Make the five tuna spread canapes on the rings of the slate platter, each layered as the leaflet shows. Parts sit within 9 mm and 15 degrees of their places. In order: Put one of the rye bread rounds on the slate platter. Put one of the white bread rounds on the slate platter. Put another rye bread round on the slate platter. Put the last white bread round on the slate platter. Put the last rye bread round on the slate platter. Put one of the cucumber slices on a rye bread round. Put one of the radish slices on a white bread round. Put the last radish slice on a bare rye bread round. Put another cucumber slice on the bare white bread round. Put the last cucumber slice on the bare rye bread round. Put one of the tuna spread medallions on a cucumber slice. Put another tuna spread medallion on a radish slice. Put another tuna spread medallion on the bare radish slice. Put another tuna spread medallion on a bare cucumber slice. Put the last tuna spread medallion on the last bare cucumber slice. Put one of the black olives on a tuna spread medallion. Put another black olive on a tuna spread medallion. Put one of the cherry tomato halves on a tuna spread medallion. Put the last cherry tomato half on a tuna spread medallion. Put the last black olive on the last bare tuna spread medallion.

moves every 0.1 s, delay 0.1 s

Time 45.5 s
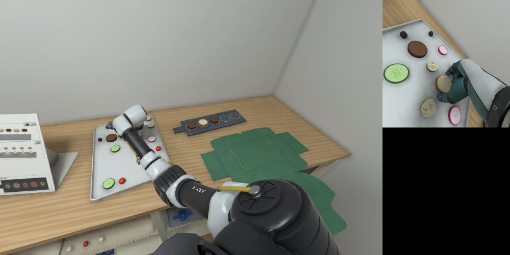C542 R435643386500600500448500586036t515512624i515583626m506544574r490540566l478539560e494613303 E454540

Rt500503500
Rt500503500i500495500
Rt500499500i500500499
Rt500503500i500496500m500500499
Rt501507499i501492499m500500497r500500497l500500497
Rl501500497
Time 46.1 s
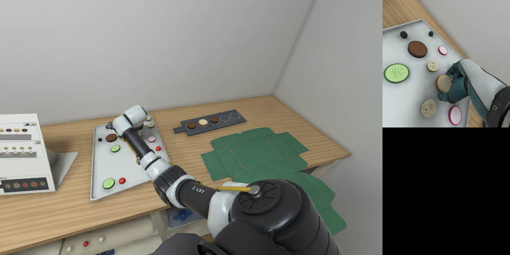C542 R435643386500600500448500586033t515514624i515580625m506544574r490540566l478539560e493613303 E454540

Rt501508499i501491499m500500497r500500497
R500497499t500508499m500500497r500500497l501501498
R501489499m500500497l500500498
R504478500500501500500m500500497r500500497l500500498
R518470505500503500500m500500497r500500497l500500498
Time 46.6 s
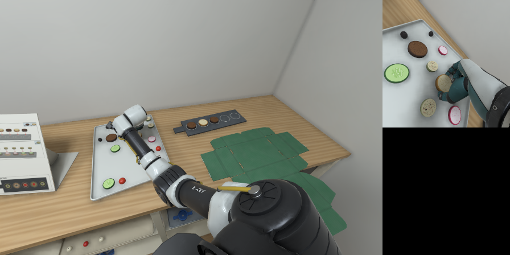C542 R435641386500600500448500586031t515515624i515578625m506544569r490540561l479540555e493613304 E454540

R533470510500506500500
R546480514500508500500m500500497r500501498l500501498
R552489516500509500500
R554495517500509500500
R553497517500509500500m500501499r500501499l500501499
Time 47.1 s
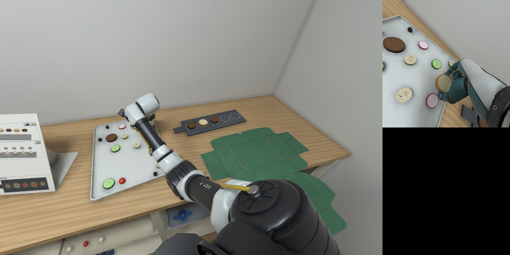C542 R455631394500600500459500591031t515516624i515578625m506544565r490541558l478541553e508615311 E454540

R554498516500510500500
R554498516500510500500
R554497517500509499500
R554497517500509499500
R554498517500510500500
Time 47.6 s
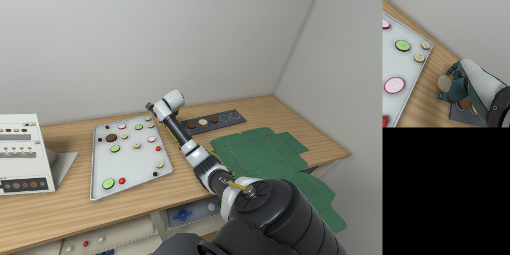C542 R484631404500600500476500597031t515516624i515578625m506545564r490542557l478542552e532614318 E454540

R554498517500510500500
R554498517500510500500
R554498516500509500500
R555498517500509500500
R554497517501510500500
